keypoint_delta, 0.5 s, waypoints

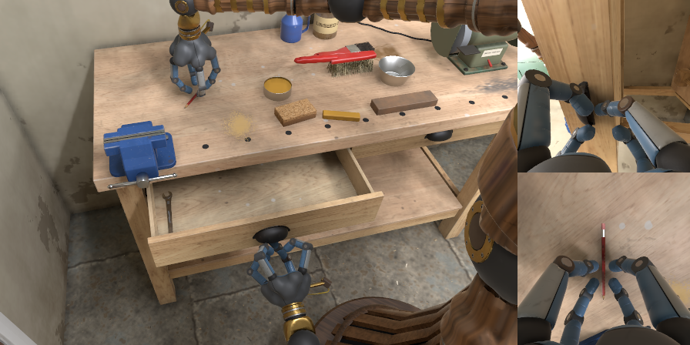R -174 781 1036, 1 100 5, 37 5 -93, 34, tips 0 -27 178, 26 0 179, 0 27 179, -26 0 179. L 58 964 604, -25 -21 94, 58 75 32, 4, tips 0 -10 165, 34 0 132, 0 -34 132, -34 0 132. Camera 969, 1 75 66, 100 -2 0

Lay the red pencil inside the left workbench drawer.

R500512501498499504502500495t500500500i500500500m500500500r500500500 L500500500503503502497497499t500501500i500500501m500500500r500500500
